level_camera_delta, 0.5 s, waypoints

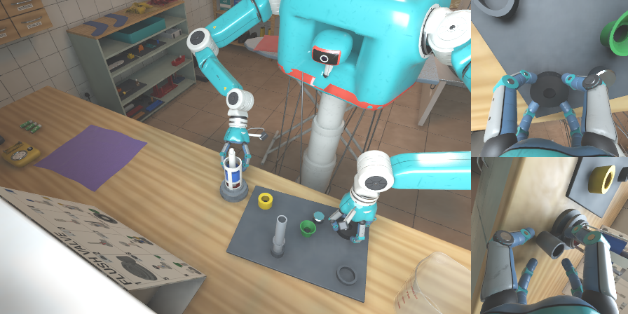R -25 642 626, -11 77 -63, -69 -52 -51, 64, tips 0 -39 123, 39 0 123, 0 39 123, -39 0 123. L 282 651 399, 0 100 -1, -100 0 -5, 53, tips 0 33 123, 34 0 123, 0 -33 123, -33 0 123. Camera 677, -2 69 72, 100 3 0

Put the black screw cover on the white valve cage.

R499504496500500500475t500510500i490500500m500489500r511500500 L490411505500500500485t500488496i480500494m500520493r520500493
